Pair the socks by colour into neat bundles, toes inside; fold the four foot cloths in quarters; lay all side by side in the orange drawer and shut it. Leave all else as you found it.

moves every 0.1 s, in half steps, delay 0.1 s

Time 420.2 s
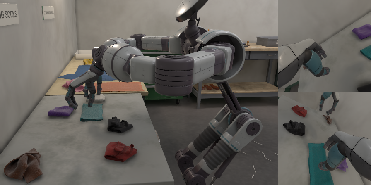C518 R437619614500600500465500406067t521514653i530601655m505602654e498558737 L435604533500600500599500513045t521475653i530410655m505410654e531547441

R496516465500476500500t500499500i500502500m500501500 L476500431
R498518468500476500500 L477502427e534500482
R498518468500478500500t500498500m500501500 L477504425e537498480
R498520469502480500500 L479502421e539498480
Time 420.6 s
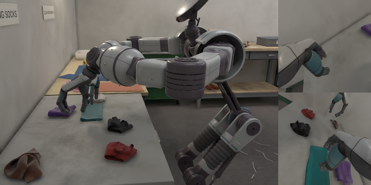C518 R436623607500600500482500402069t521514653i530603655m505603654e492561730 L430604517500600500599500513045t521475653i530410655m505410654e538547437

R498520469502480500500i500501500m500501500 L480504417500500500500
R497520471502480500500 L478504415
R499524474504480498500m500501500 L478510413
R499522474504482498500 L478508413
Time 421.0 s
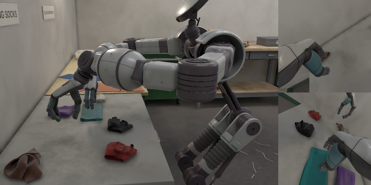C518 R436628601500600502498502400071t521512653i530604655m505603654e486564723 L425605499500600500599500512045t521475653i530410655m505410654e546549434

R499520476504484500500t500499500i500501500m500501500 L481508409e530500487
R501522478504484500500e477504471 L483508407e529498491
R502522482504486500500 L483506411e523502491
R499510488 L489504444
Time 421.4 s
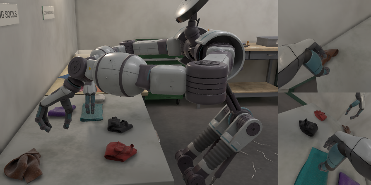C518 R436632596500600505510505401072t521512653i530604655m505604654e481565717 L421607480500600500599500512045t521475653i530410655m505410654e551549432

R502506496502498500500 L496504479500500500500
hold
hold
hold
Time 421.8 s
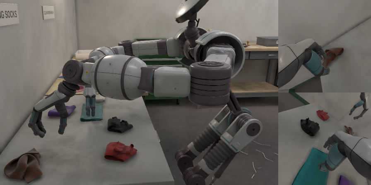C518 R436633595499600506512506401072t521512653i530604655m505604654e481566716 L420607475500600500599500512045t521475653i530410655m505410654e552549431

hold
R498512500
R500524502
R500528502
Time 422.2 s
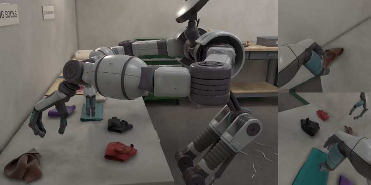C518 R436635595499600506512506401072t521512653i530604655m505604654e481567716 L420607475500600500599500512045t521475653i530410655m505410654e552549431

R500528500498500500500
R500528498
R500526500t501502500i500499500m501498500e502506498
R500514504m501499500
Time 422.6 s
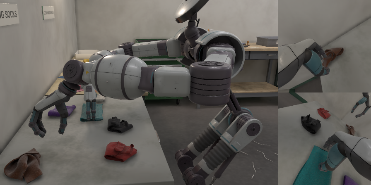C518 R436641595499600505512505401072t521512653i530604655m505604654e481570715 L420607475500600500599500512045t521475653i530410655m505410654e552549431

R499506510t501507500i500497500m500498500
R499504510t500503500i500498500m500498500
R499502510t500503500i500496500m500495500
R499502510t500502500i500495500
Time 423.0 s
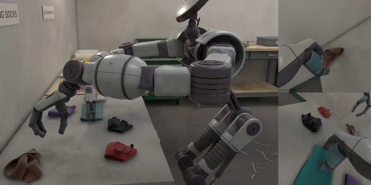C518 R435642596499600505512505401066t521516653i530603655m506602654e482570716 L420607475500600500599500512045t521475653i530410655m505410654e552548431

R499502510t500503500m500495500
R499504510t500503500i500495500m500496500
R499504510t500504500m500498500
R499504510t501513498i500490499m500496499
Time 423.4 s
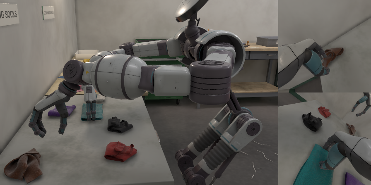C518 R435642598499600505512505401056t521520653i530598655m506596654e483570718 L420607475500600500599500512045t521475653i530410655m505410654e552548431

R499504508t502522496i500484497m500492498
R499504508t502523495i500484497m500491498
R499502506t501518496i500488498m500491499
R499502506t501511498i500492499m500493500
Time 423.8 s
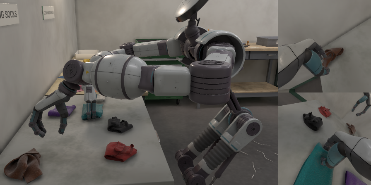C518 R435643600499600505512505401023t523542649i530581652m506588652e484570719 L420607475500600500599500512045t521475653i530410655m505410654e552548431

R499502506t500505500m500494500
R499500506i500496500m500495500
R500500504t499501501m500496500
R500502504m500496500
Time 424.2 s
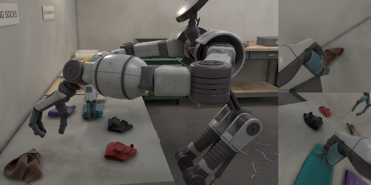C518 R435642601499600505512505401013t523547649i530578652m506581653e484570719 L420607475500600500599500512045t521475653i530410655m505410654e552548431

R500502504t500502500i500496499m500496500
R500502504i500495500m500496500
Rt500505499i500494499m500496499
R498504502t500510498i500491498m500495499
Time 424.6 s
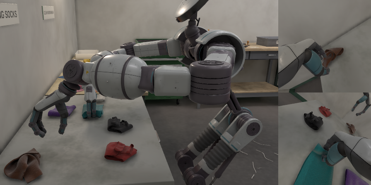C518 R435642602499600505512505401010t523547650i530576653m506578653e485570720 L420607475500600500599500512045t521475653i530410655m505410654e552548431

R498504504t500512497i500490497m500494499
Rt500513495i500488496m500494498
Rt500513495i499487496m500493498
hold
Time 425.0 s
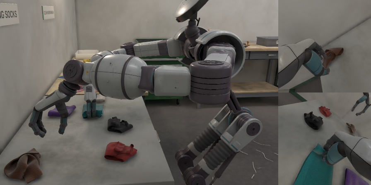C518 R435642602499600505512505401006t523548650i529575653m506575653e485570720 L420607475500600500599500512045t521475653i530410655m505410654e552548431

Rt500514495
Ri500487496m501494498
Rt501515495
Rm500494498
Ri500486496
R500504500m500493497
Rt501516494
Ri499486495
Rm500493498
hold
Rt501517494
Ri500485495m501493497
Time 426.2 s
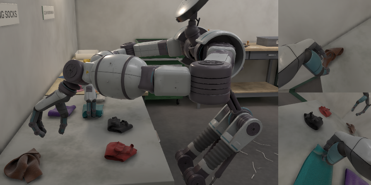C518 R435642602499600505512505401005t523548651i530574654m506573654e485570720 L420607475500600500599500512045t521475653i530410655m505410654e552548431

hold
R500504500
R501496494498500500500t501518494
R502488486494500499500
R500480482492500499500m500493497
R500476482494500499500t501519493i500485495
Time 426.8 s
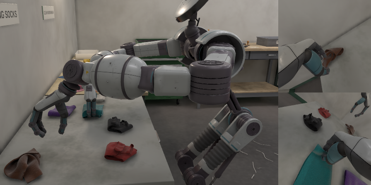C518 R435640599500600502512502401004t523548652i530573654m506572654e485570720 L420607475500600500599500512045t521475653i530410655m505410654e552548431

R502474484494500499500e496492498
R504476484492500499500m500493497e498492500
R502474486492500499500i499485494
R501474488490500499500m500492497
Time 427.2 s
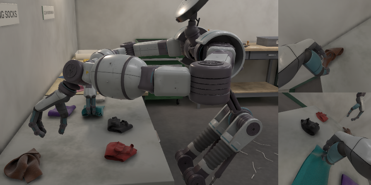C518 R435634596500600497512497401004t523548652i530573654m506572653e484569719 L420607475500600500599500512045t521475653i530410655m505410654e552549431

R501474490490500499500
R501476490492500499500
R501484494494500499500t501519493i499486495
hold
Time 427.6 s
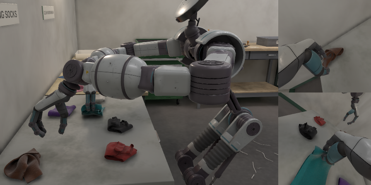C518 R436629594501600491512491401002t523549652i530571654m505570653e485569720 L420607475500600500599500512045t521475653i530410655m505410654e552548431

hold
Rt501520492i500485494
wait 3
R500500502
hold
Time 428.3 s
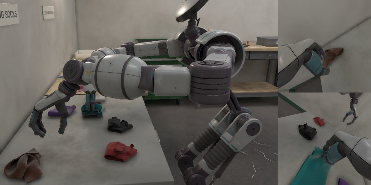C518 R436629594501600491512491401002t523549652i530571654m505570653e485569720 L420607475500600500599500512045t521475653i530410655m505410654e552549431

hold
hold
R499492512492502499500
R497486526482502498500
R498488532478504497500
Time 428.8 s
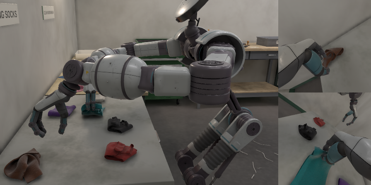C518 R435628595501599487511487401002t523549652i530571654m505570653e488571724 L420608474500600500599500512045t521475653i530410655m505410654e552549431

R498492530478504497500
R496496530478504497500e536520535
R494500530476504497500e536522533
R496504530476504499500
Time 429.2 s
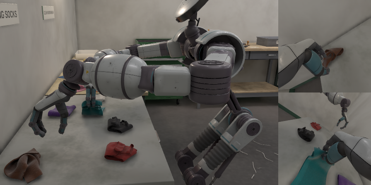C518 R435626601502596471508471405001t523549652i530571654m505570653e496576732 L420607475500600500599500512045t521475653i530410655m505410654e552549431

R496510532476504499500m501494498
R496512532476504497500
R496514530476502497500
R496516530480502500500
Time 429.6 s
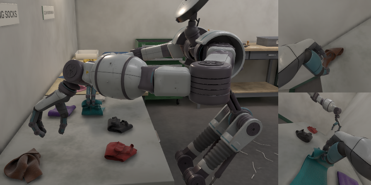C518 R434628607503589455505454411001t523549652i530571654m506570654e504583737 L420607475500600500599500512045t521475653i530410655m505410654e552549431

R498518530482502500500
R499518528484500498500
R497522528486500498500e520522504
R495524526488500499500e516518504
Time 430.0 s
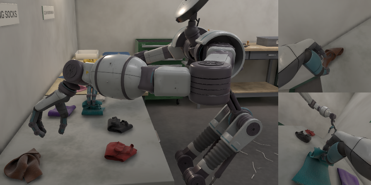C518 R434631613503582443505443418000t523550651i530571654m506570654e510589739 L420607475500600500599500512045t521475653i530410655m505410654e552549431

R497526524490500499500e514518502
R500518514
hold
R500502498500500500500
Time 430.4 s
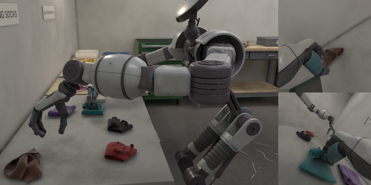C518 R433635617503579439504438421000t523550651i530571654m506570654e512592739 L420607475500600500599500512045t521475653i530410655m505410654e552548431

R500500498
hold
hold
R500502500502500500500t501517494i499486495
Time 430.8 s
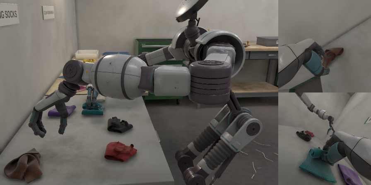C518 R433635617503579439504438421000t523550651i530571654m506570654e512592739 L420607475500600500599500512045t521475653i530410655m505410654e552548431

R500502500504500500500t500507498i499493498m500498499
R500502500506500501500t499495501i499501500m500504500
R500502502508500501500t499493501i500502500
R500502504512500499500t499489501i500505500m500507500
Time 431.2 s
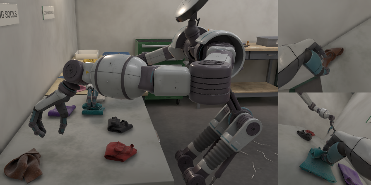C518 R433636617503581442505442419007t522546652i530573654m506573654e511590739 L420607475500600500599500512045t521475653i530410655m505410654e552548431

R500502504514500500500t499493501i500503500m500503501
R499502506520500500500t500494501i500504501m500504501
R499502510524500501500t500498500i500502500
R501500512524500503500t500496500i500505500m500505500
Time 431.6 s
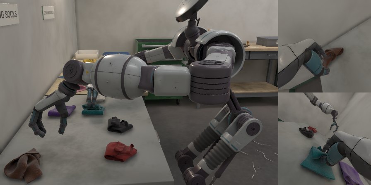C518 R433637619503589454504454411019t521538653i530577655m506578655e509585740 L420607475500600500599500512045t521475653i530410655m505410654e552548431

R500502516522500503500t500494500i500507500m500507500
R498500520518500500500i500506500e491470505
R499500522514500500500
R499500526512500501500
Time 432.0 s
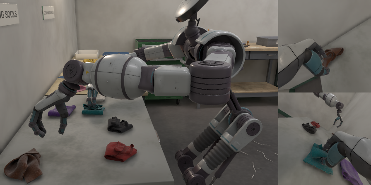C518 R433637624502594466505466406032t521532653i530584655m506585655e508579741 L420608475500600500599500512045t521475653i530410655m505410654e552549431

R499500528510500501500
R498502530508500499500
R498502532508498499500
R498502532508498501500m500499499
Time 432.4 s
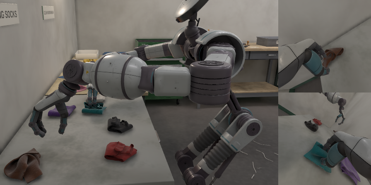C518 R432637630501596473505473404032t521532653i530584655m506585655e509577743 L420607475500600500599500512045t521475653i530410655m505410654e552549431

R498500530506500501500
R499500528506500499500
R499500526508500499500e503484506
R499502522508500501500
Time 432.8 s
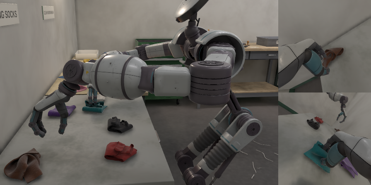C518 R432637637502597477505477403032t521532653i530584655m506584654e511575745 L420607475500600500599500512045t521475653i530410655m505410654e552549431

R498500516508500501500
R499496512508500501500
R499488506510500501500
R500468504512500499500
